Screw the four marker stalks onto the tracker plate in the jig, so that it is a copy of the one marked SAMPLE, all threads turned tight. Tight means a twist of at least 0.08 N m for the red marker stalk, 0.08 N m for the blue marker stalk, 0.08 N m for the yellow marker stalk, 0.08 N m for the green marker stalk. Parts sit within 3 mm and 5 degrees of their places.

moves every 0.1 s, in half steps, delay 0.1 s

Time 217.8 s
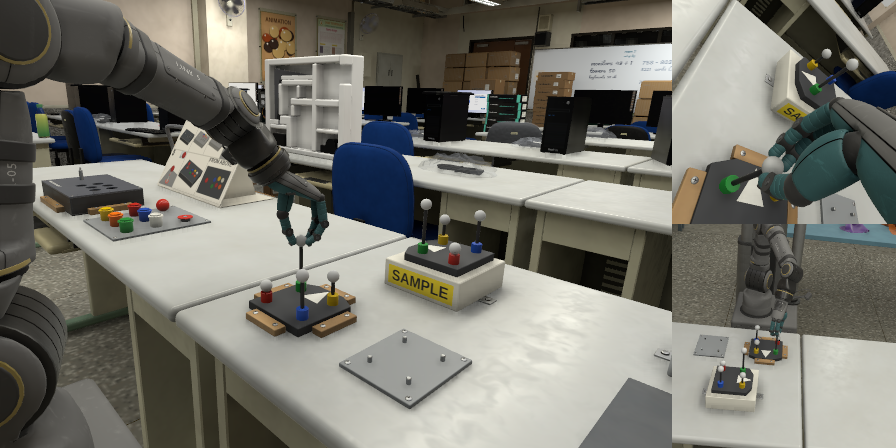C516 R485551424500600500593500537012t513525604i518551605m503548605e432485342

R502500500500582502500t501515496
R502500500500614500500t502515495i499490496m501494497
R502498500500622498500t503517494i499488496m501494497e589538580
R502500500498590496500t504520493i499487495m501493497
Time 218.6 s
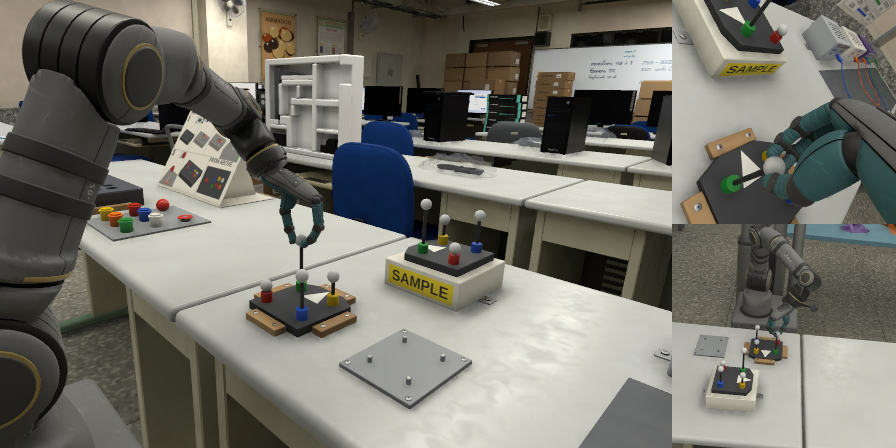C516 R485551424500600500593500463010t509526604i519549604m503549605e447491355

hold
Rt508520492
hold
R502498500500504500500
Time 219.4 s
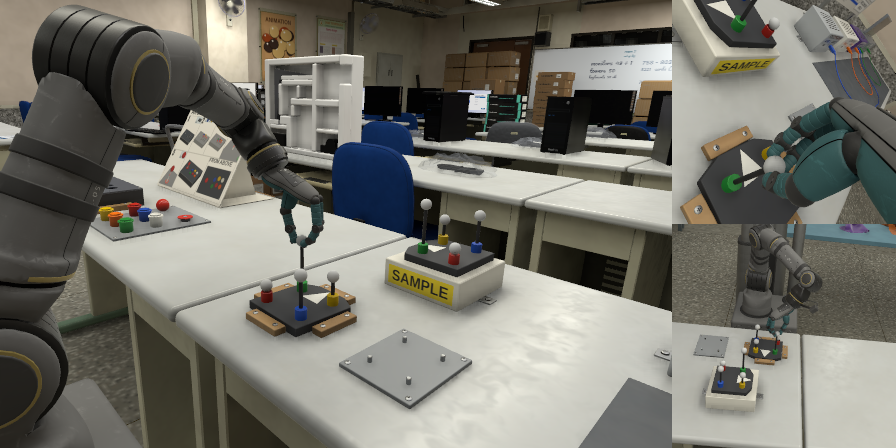C516 R485551424500600500589500455009t510527603i519549604m502548605e448492356

R500500500500542500500
R500500500500536500500
R500498500500524500500
Rt510520492i498486494
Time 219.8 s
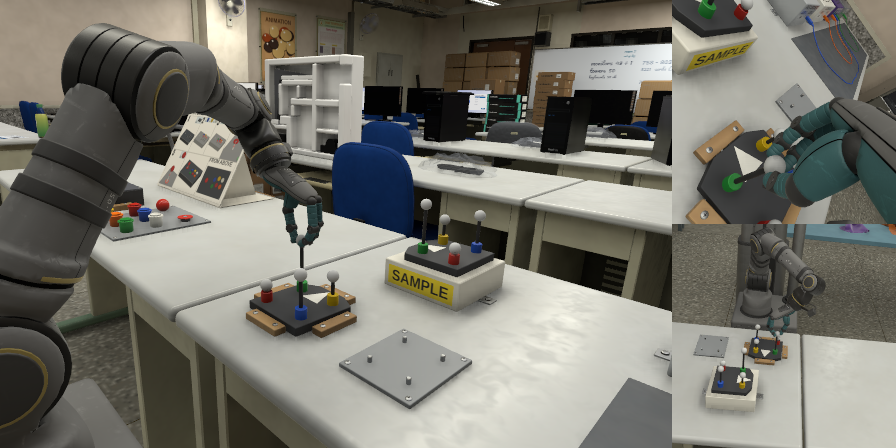C516 R485552424500600500578500437009t510527603i519549604m502548605e450495361

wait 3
Rt511520492i497485493
hold
hold
Rt512520492
hold
hold
R500496500500512500500
R500496500500520500500
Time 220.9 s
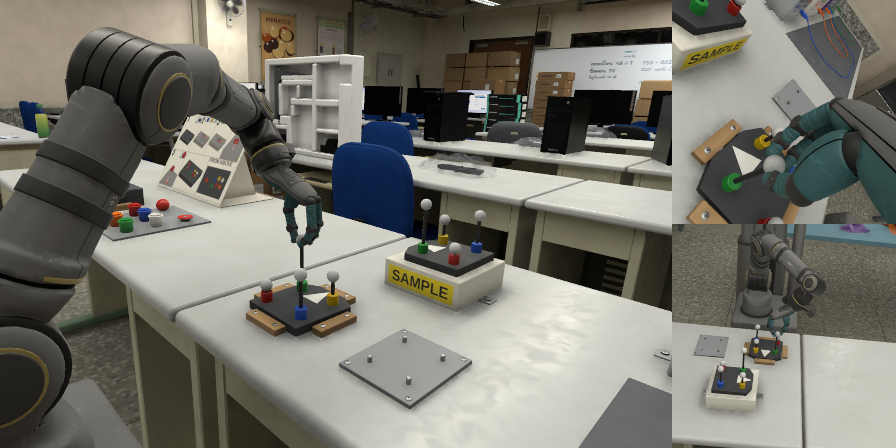C516 R485551424500600500576500435009t510527603i520549604m503548605e451496362

R502498500500520500500
R502498498t513520492i496484493
hold
hold
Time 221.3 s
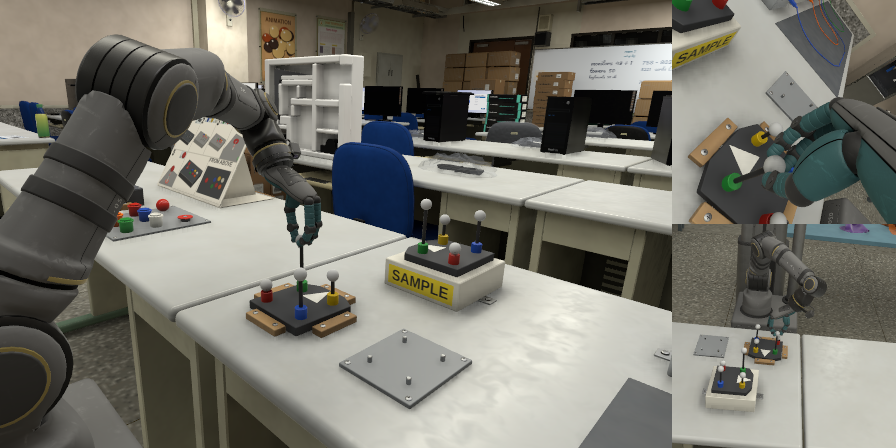C516 R485551424500600500570500428010t511527604i517550604m502548605e452497364

Rt513521491i501487495m501493497
Rt505520491i503491496
Rt493508497i502496499m501497499
Rt492505499i501494498m501496499
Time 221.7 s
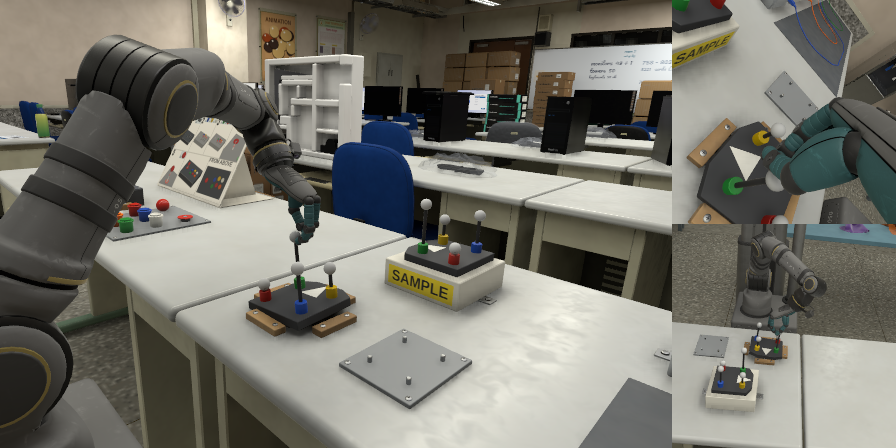C516 R485551424500600500569499428000t524542598i516542602m503543603e452497364

Rt492506499i500493498
R500498500t493507498i500492497
Rt493509496i500490496m500495498
hold
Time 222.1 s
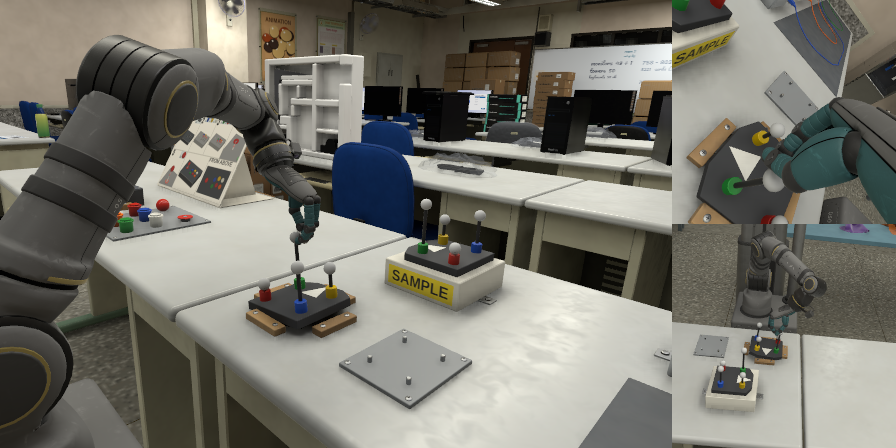C516 R485551424500600500569499428000t523542599i516542603m504542603e452497364

Rt496507496i501491496
Rt495498500i502499499m500504500
Rt493484503i501510502m500510501
Rt492477504i500519503m500513501
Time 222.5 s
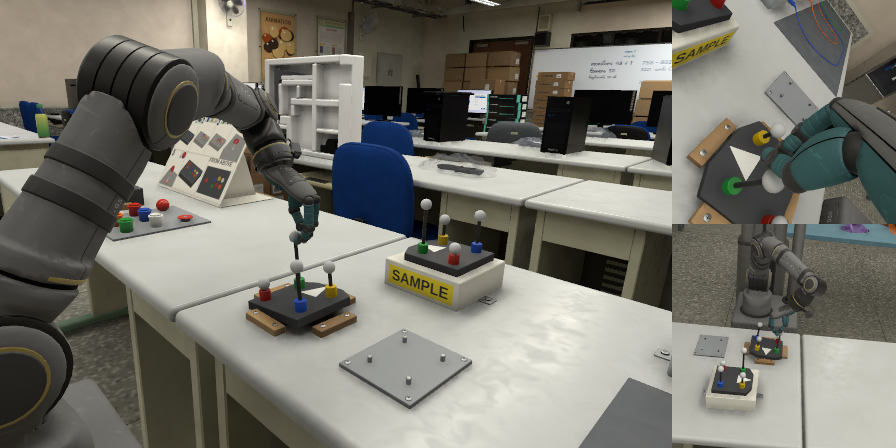C516 R485551424500600500569499428000t523540600i516542603m504543603e452497364

Rm500516502
Rt492482504i501511502m500511502
Rt491486502i501504500
Rt495495501i501501500
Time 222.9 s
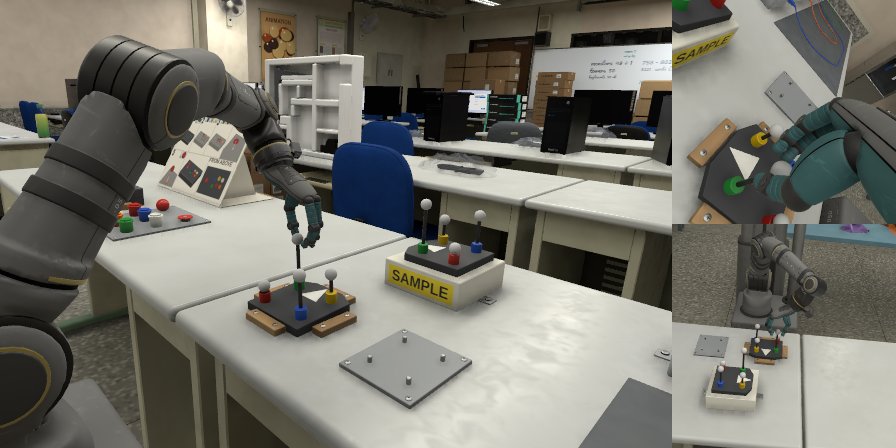C516 R485551424500600500569499428027t515519604i516560606m504558605e452497364

Rt499501500
Rt501504501i501499500
hold
Rt501502500
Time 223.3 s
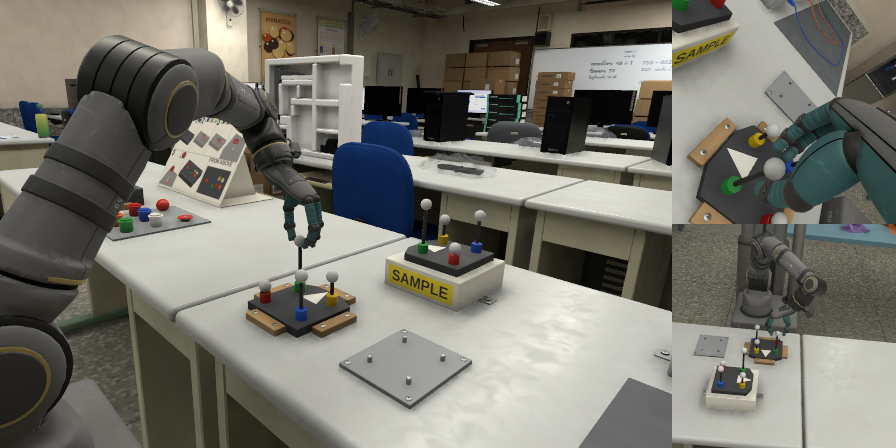C516 R485551424500600500569499428029t512518605i517560606m504559605e452497364

hold
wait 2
R500468498t500499500i500501500m500501500
R498438494t500494500i500506500m500506500
R481410481t500488500i500512500m500512500
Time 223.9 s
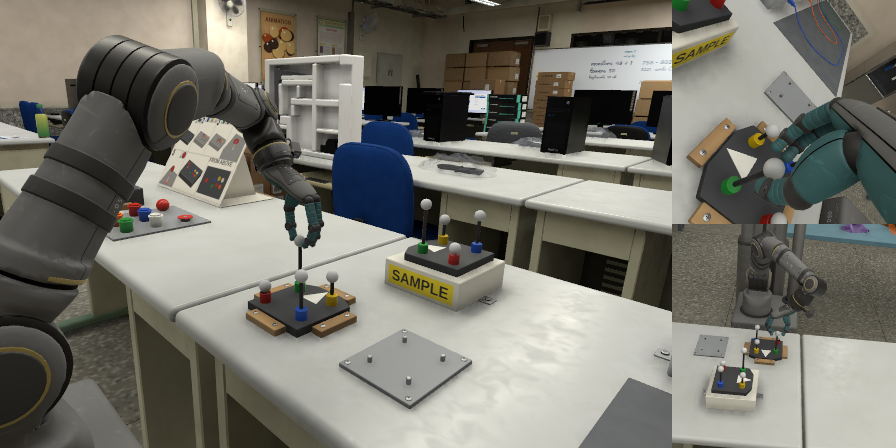C516 R485550424500600499569499428027t513519604i518559606m504559605e452497364

R464402461t500484500i500516500m500516500
R444412442t500481500i500518500m500518500
R433432431t500482500i500515500m500518500
R433456433t500485499i500511499m500515500
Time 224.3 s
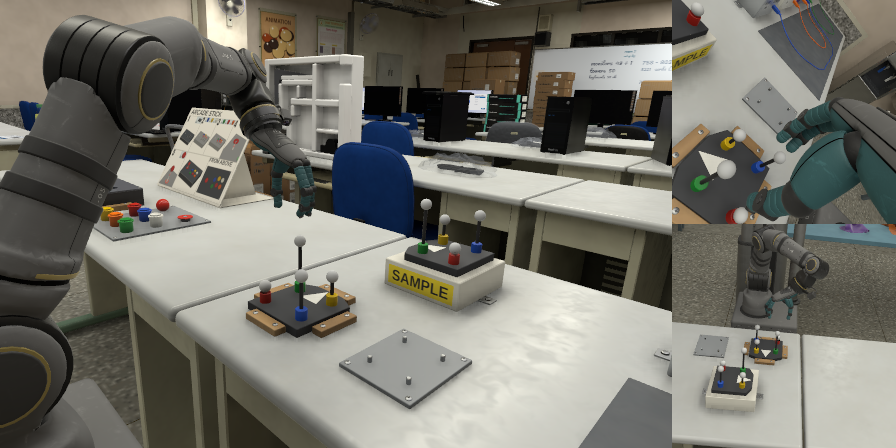C516 R480535419500600500569500428058t513504605i518575606m504575606e446492359

R441476440i500508498
R462490460
R481496479
R496498492500500502500
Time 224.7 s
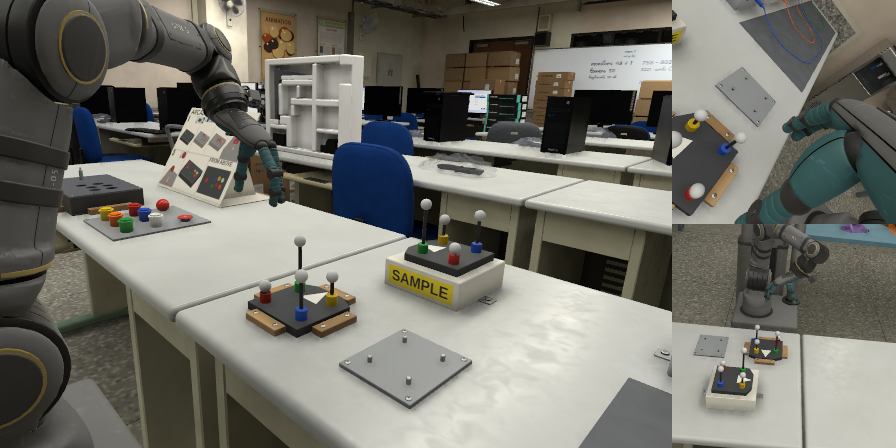C516 R470530409501600500569500428081t513490603i518588605m504590606e437487349

hold
hold
R502500500
hold
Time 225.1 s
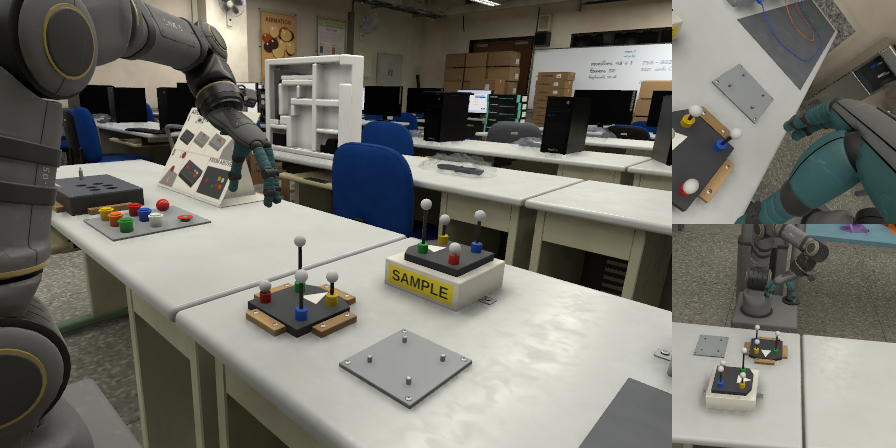C516 R469529408500600500569500428081t513490603i518589604m504590606e436487348

hold
hold
R502500500
hold
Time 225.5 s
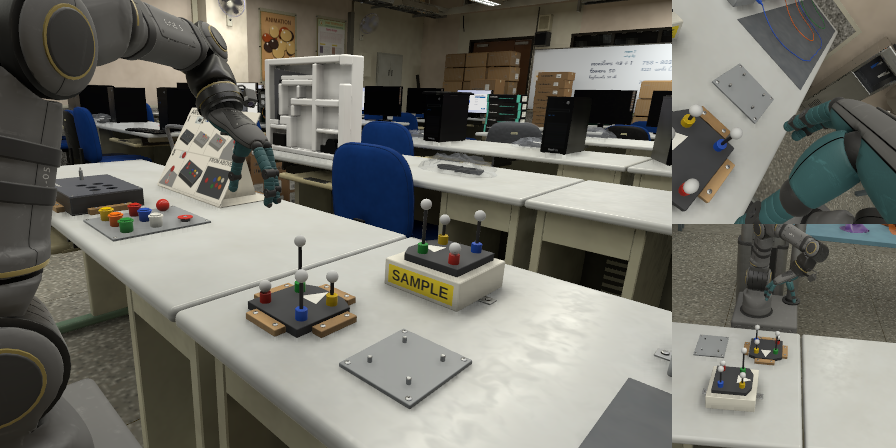C516 R469529408500600500569500428081t513490603i518589604m504590606e436487348

hold
hold
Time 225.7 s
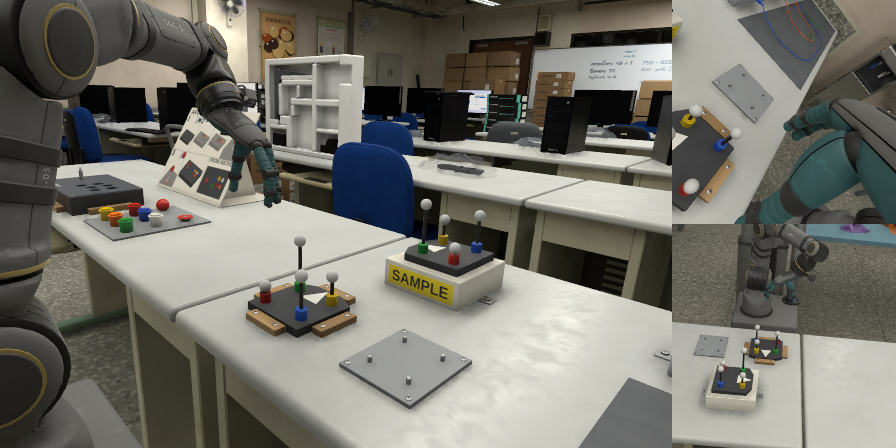C516 R469530408500600500569500428081t513490603i518589604m504590606e436487348

hold
hold
hold
hold
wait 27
done
